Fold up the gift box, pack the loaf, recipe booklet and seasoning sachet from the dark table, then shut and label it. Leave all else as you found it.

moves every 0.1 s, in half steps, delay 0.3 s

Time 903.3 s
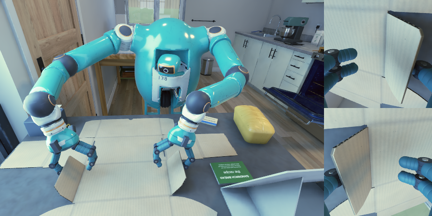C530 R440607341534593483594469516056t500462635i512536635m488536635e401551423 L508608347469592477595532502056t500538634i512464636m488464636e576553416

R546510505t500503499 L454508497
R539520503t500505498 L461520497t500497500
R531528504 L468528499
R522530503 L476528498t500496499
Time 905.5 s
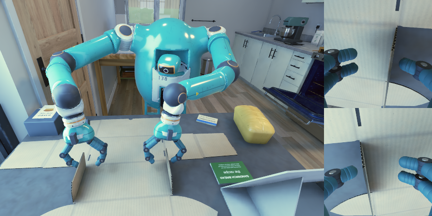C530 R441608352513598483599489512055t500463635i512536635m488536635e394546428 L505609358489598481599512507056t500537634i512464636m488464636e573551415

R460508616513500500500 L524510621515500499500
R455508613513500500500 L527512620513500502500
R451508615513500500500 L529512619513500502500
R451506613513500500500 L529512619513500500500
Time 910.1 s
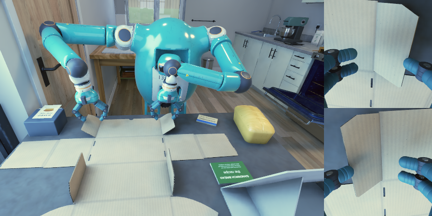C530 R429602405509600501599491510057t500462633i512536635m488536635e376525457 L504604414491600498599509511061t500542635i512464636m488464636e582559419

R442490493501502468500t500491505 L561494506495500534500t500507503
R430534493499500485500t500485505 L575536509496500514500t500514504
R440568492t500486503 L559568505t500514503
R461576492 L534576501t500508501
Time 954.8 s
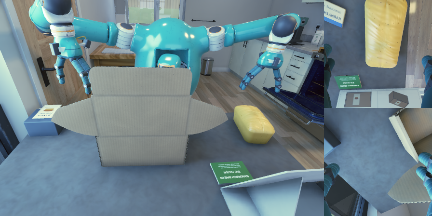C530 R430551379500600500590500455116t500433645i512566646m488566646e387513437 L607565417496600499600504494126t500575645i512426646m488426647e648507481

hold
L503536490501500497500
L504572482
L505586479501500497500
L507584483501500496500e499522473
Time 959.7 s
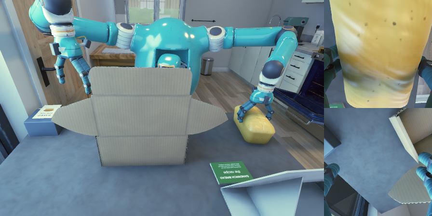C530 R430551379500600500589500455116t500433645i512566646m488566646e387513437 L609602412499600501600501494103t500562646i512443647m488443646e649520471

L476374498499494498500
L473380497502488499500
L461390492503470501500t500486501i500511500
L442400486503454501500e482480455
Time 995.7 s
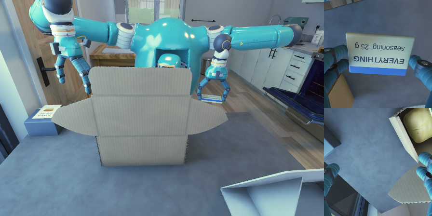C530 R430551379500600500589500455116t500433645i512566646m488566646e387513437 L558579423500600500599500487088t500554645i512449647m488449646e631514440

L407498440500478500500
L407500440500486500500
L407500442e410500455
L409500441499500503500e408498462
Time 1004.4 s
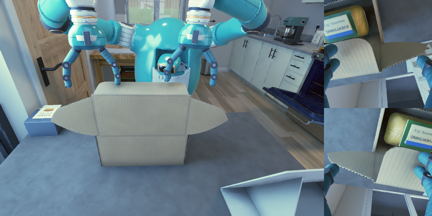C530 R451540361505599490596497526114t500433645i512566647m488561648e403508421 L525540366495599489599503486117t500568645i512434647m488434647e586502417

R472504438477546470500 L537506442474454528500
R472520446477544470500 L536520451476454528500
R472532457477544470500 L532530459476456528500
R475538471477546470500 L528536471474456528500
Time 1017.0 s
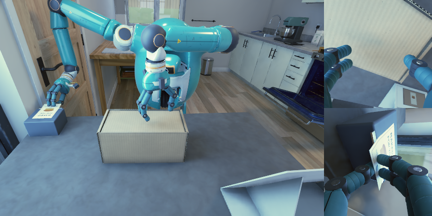C530 R374598425492544410496410456000t500491646i512506647m488507647e378498484 L500573373509600502588491546077t500547646i512454646m488453647e557518413

R501458508516500503500 L526496482498560501500
R501434510522500503500 L524498485497560499500
R506420500521496499500e571414562 L524496483497556499500
R522454454504484486500 L515498488498536501500
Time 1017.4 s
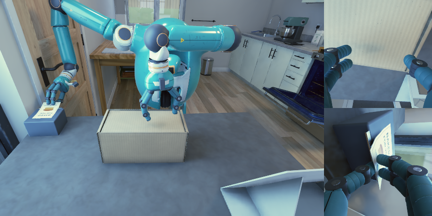C530 R374594425492547412497412453000t500492645i512505647m488507647e382491489 L504572370510600498599491512077t500547646i512454646m488453647e562517413

R538502404484472472500
R556526383478466463500
R572522386483464464500
R583510392491468469500
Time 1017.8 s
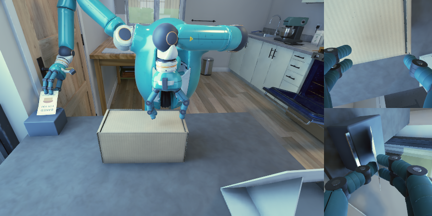C530 R378582420501554416496416446000t500492645i512505647m488507647e386485493 L509572368508599494597490479077t500547646i512454646m488453647e565517412

R586500395502474476500
R584488396510482486500
R582474397513490493500
R579458400515498501500
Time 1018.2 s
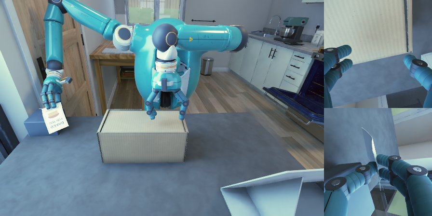C530 R395586395535541416487413452000t500492645i512505647m488507647e378498480 L508572367509599494597490479077t500547646i512454646m488453647e565517412

R576446409515504505500
R561452438513506506500
R545466465510506505500
R534472477506506504500
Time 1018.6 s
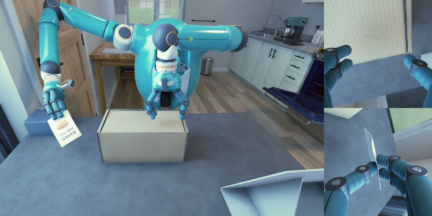C530 R413579373541548422487419443000t500492645i512505647m488507647e377503473 L508572367509599494597490479077t500547646i512454646m488453647e565517412

R533472478505506502500
R536472477505506502500
R562464476508508506500
R594452477515510507500e507520440
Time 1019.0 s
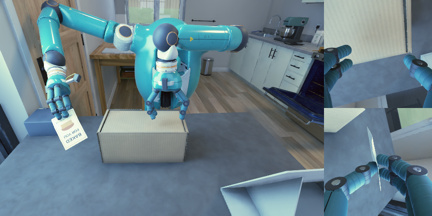C530 R423571365536555424487423438000t500492645i512505647m488507647e376505470 L508572367509599494597490479077t500547646i512454646m488453647e565517412

R616454491518512509500e518518417
R628466508520510510500
R626486526522510514500
R621496542519510519500 L500500500
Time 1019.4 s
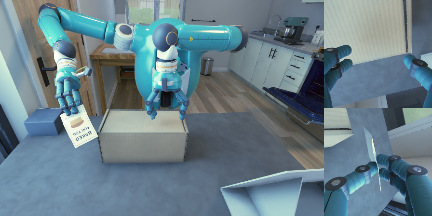C530 R439563360529562427485428433000t500492645i512505647m488507647e378509458 L508572367509599494597490479077t500547646i512454646m488453647e565517412

R610504554514514527500e580510372
R596508562507516532500e602502375
R578502564494518536500e616494385
R561490565482520538500e634480398
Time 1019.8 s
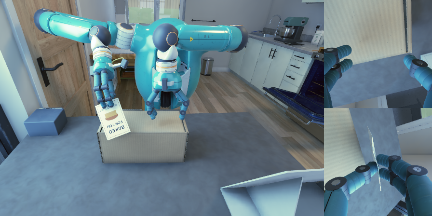C530 R466560368515574435487436424000t500492645i512505647m488507647e391513432 L508572367509599494597490479077t500547646i512454646m488453647e565517412

R536488547482514528500e604480434
R513492519e546490475
hold
hold
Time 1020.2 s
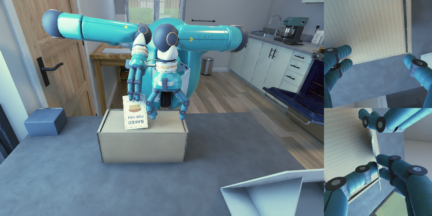C530 R482559382488570430494429430000t500492645i512505647m488507647e416510412 L508572367509599494597490479077t500547646i512454646m488453647e565517412

hold
hold
hold
L502502499
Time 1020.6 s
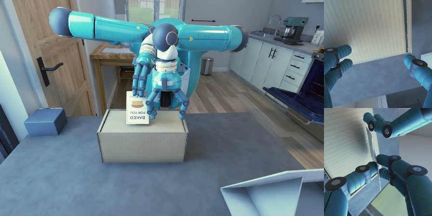C530 R482559383486569429494428431000t500492645i512505647m488507647e417510411 L508572367509599494597490479077t500547646i512454646m488453647e565517412

hold
hold
hold
R500530506
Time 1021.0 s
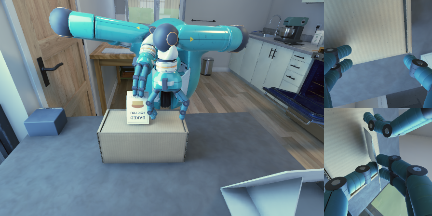C530 R482559383486569429494428431000t500492645i512505647m488507647e417510411 L508572367509599494597490479077t500547646i512454646m488453647e566517412

R503560514500498500500 L496500501
R504572518501496502500 L472506504
R503566516501496502500 L445508507
R500554513 L433510509
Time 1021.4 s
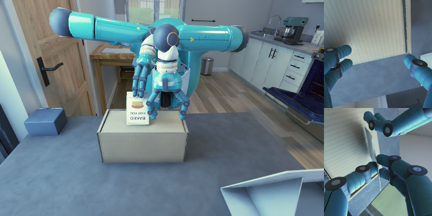C530 R482564383486569429494428431000t500492645i512505647m488507647e418514410 L508572367509599494597490479077t500547646i512454646m488453647e565518412

R498538507e505520496 L438514509
R499520503 L462522505
L485532501
L499538498500500500500
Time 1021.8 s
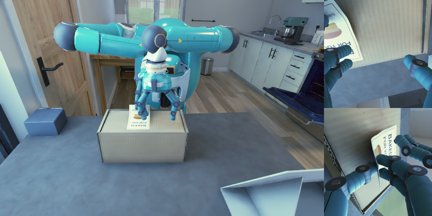C530 R483577386487569429497428431000t500492645i512505647m488507647e420522408 L497574368509599494597490479077t500547646i512454646m488453647e553519414

R499500498 L500536500
R499500498 L500522500
Lm500499500
Li500498501
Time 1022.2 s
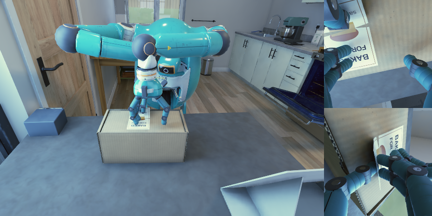C530 R483578387487569429497428431000t500492645i512505647m488507647e421522408 L494580369508599494597490479076t500547646i512454646m488454647e551522414

hold
Rt500503499i500497499m500498499 Li500497502m500498501
R499496496t500501500i500499500m500499500
R499494496t500499500i500501500m500501500
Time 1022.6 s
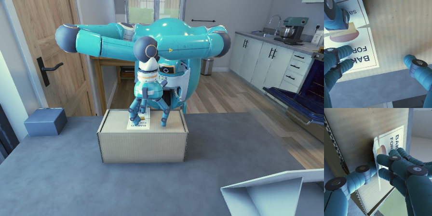C530 R483578387486569429497428431000t500492645i512505647m488507647e421522408 L493580369506600494598493479075t500547646i512455646m488455646e552523414

R499494496t500498500i500502500m500502500 Li500496502m500497501
R499494498499498498500t500497500i500504500m500504500
R499494498t500496500i500505500m500505500
R499494498t500489499i500512499m500510500
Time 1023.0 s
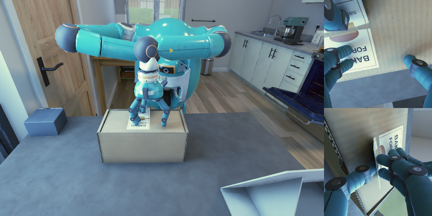C530 R483578387486569429497428431000t500491646i512506647m488507647e420521408 L494580369506600494598493479076t500547646i512455646m488455646e552523414

R499492504501502502500t500489499
R499492509t500491498 Li500495502m500497501
R499492515503502503500t500496498i500503500e511486496
R500492519505504502500t500498498e516478497 Li500495501
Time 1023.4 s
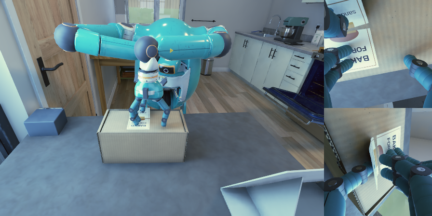C530 R483577386487569429497428431016t500481647i512514647m488514647e420521408 L494580369506600494598493479076t500547646i512455646m488454646e552523414

R501492521505504502500t500500498e518476496
R500492519505502502500t500502498e518476498
R502494518506502504500t500504498e518478496 Li500499501
R501492521506504504500t500505498e520476495 Li500500501
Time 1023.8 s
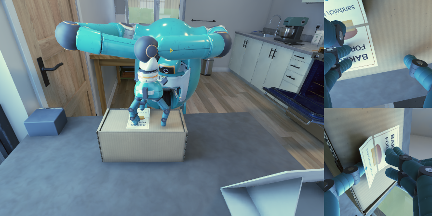C530 R482576388484569430496429430027t500474646i512519646m488519647e423518407 L493580369506600495597493478079t500547646i512452647m488452647e552523414

R501490521505504502500t500505499e518474498 Li500502501m500501500
R502492518505502502500t500505499e514478497 Lm500502500
Re510484499 Li500503501
R501496510t500505498 Li500504501m500502500
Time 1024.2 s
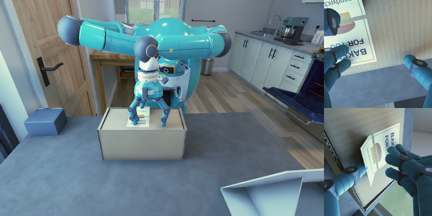C530 R482575390480571432496430429026t500476645i512519647m488519647e426514407 L493580369505600495597493478080t500547646i512450647m488451647e552523414

Li500504501m500503501
Rt500504498 Li500505501
Rt500504498 Li500506501
R501492508503502501500e506486500 Lm500503501
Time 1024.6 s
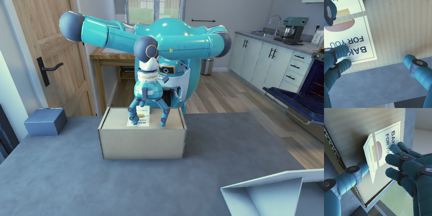C530 R482575392479571433496431428023t500478646i512519647m488519647e427512406 L493580369505600495597494478079t500547646i512450646m488452646e552523414

R501488510505504502500e513476502 Li500507501
R501490508t500500501e513474502 Lm500503501
R499494504503502503500t500498502e511476502 Li500507501m500504500e490500501
R499498503503502501500 Li500508501
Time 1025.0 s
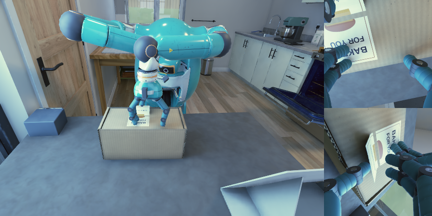C530 R482573393478572434496432427020t500482644i512519647m488519647e428509407 L493580369506600494597493478079t500547646i512451646m488453647e552523414

hold
hold
Li500508502m500503501
hold
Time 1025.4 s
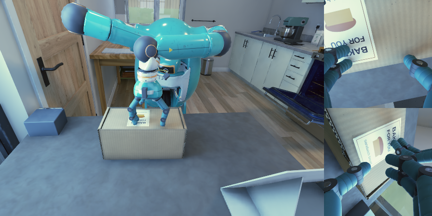C530 R482572395476573435495433426021t500480646i512519647m488519647e430506407 L493580369505600494597493478078t500547646i512452646m488453646e552522414

Li500509502
R501500496 Li500509501
hold
R501500496 Li500510501
R501500496
Lm500503500
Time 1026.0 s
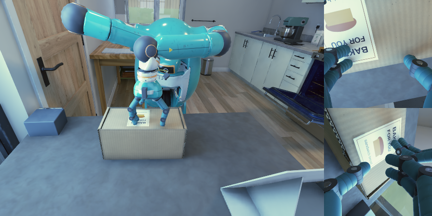C530 R482572395476573436495433426021t500480646i512519647m488519647e430506407 L493580369505600494597494478078t500547646i512452647m488454647e552522414

Li500510501
R482494496507502502500t500492500i500508500m500508500 L508516493
R450484496520502502500t500484500i500517500m500517500 L506510487i500511501
R428476494527498497500t500479500i500521500m500521500 L506506492
R420472490527492493500 L503506509
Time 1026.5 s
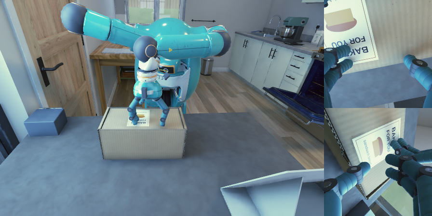C530 R481571394476574437495434425024t500479646i512520647m488520647e428506408 L493580369505600495597494478077t500547646i512452647m488454647e551522414

R421470486521488488500 L504506535m500498500
R426470482514484485500 L503508556i500505500
R426472477501482485500 L500508566i500501500
R424472476491482486500 L499508568i500497500
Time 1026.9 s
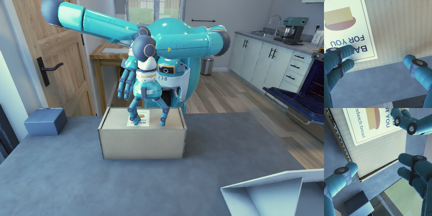C530 R464566392482585451497449414063t500459646i512539647m488539647e402502425 L493580371507600494597491479072t500547646i512461647m488456647e553522414

R423470474492484488500 L487508553i500495500m500498500
R425470473500486489500 L469506526i500493500
R443478478506490492500 L464506494i500493500
R473490488 L480504461i500493500m500497500
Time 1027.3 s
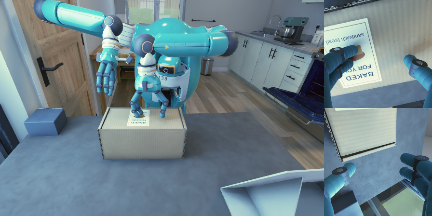C530 R448559387498585447503447415065t500458646i512540647m488540647e383502451 L491580384508599493597491480072t500547646i512461647m488455646e558522413

R494500496 L495504438i500492500
L505504430i500493500
L521504444i500496500
L542506468i500500501e527496493
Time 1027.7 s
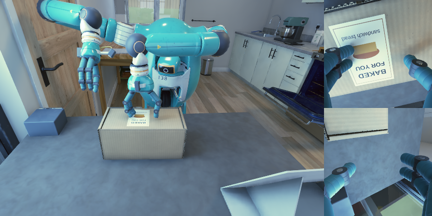C530 R441556384503586449505449414065t500458646i512540647m488541647e380502459 L487580378508599494597491479077t500547646i512455647m488453646e549522415

L556506491m500501501e558494484
L558506514i500505501m500502501e569496484
L542508534i500507500m500502500
L519508555i500508500
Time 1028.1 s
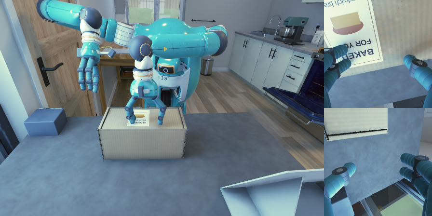C530 R441556384503586449505449414065t500458646i512540647m488541647e380502459 L494580371508599494597491479081t500547646i512447646m488452646e553521414

L504508566i500507500
L499508568
L502484554
L511442526i500499501
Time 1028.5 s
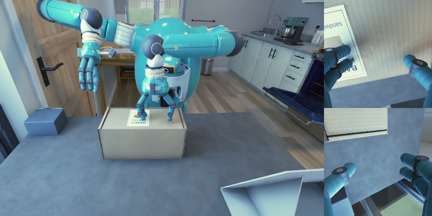C530 R441556384503586449505449414065t500458646i512540647m488541647e380502459 L499580381508599493597491479076t500547646i512455646m488454646e564521412

L528414507501500497500i500498500
R500500500 L554420502i500497500e546450505
L577434501
L587444499
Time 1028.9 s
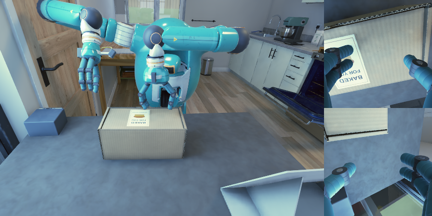C530 R441556384503586449505449414065t500458646i512540647m488541647e380502459 L501570388509599493597490479076t500547646i512456647m488454646e568516412

L570458499
L532482499
L506498500
hold
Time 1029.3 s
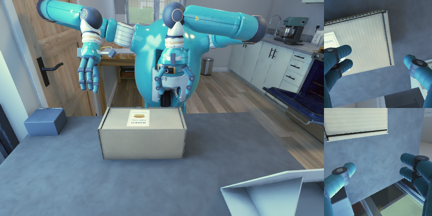C530 R441555384503586449505449414065t500458646i512540647m488541647e380502459 L517557388508599493597490480077t500547646i512454647m488454646e583509414

hold
hold
hold
R501502502 L497500499
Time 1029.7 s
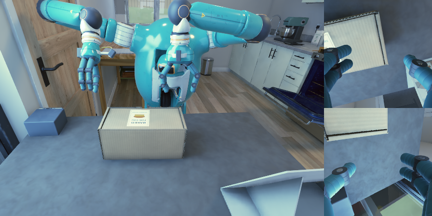C530 R441556384503586449505449414065t500458646i512540647m488541647e380502459 L518557388509599494597490480077t500547646i512454647m488454646e583509415

hold
hold
hold
L469526502
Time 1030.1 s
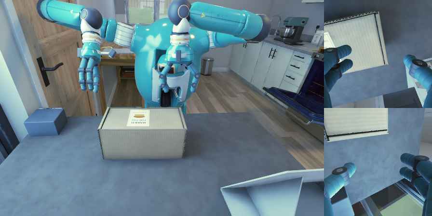C530 R441556384503586449505449414065t500458646i512540647m488541647e380502459 L518557388509599494597490480077t500547646i512454647m488454646e583509415

L437552503
L425562503
L429562504
L444570503
L460574501e463534498
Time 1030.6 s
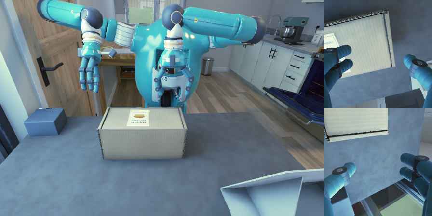C530 R441556384503586450505449414065t500458646i512540647m488541647e380502459 L509564388509599494597490479077t500547646i512454647m488454646e573513413

L478558499
L487538500
L481520500
L472512499
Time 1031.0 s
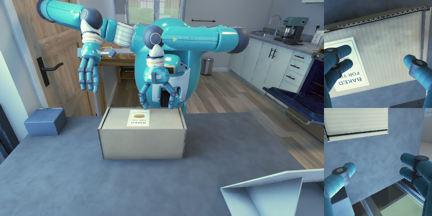C530 R441556384503586449505449414065t500458646i512540647m488541647e380502459 L498579388509599494597489479077t500547646i512454647m488454646e565520412

L463512498i500495501m500495501
L461512499i500493501m500494501
L461510499i500491501m500492501
L466510499i500490501m500490501
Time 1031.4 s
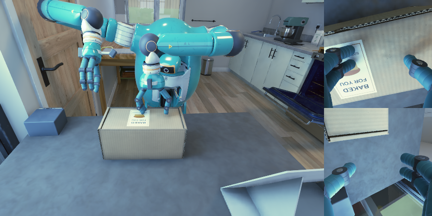C530 R441556385503586449505449414065t500458646i512540647m488541647e380502459 L494581388508599494597491479071t500547646i512459646m488459646e560522412

L477512500i500489501m500490501
Li500489501m500489501
Li500488501m500489501
L498512501i500488501m500489501
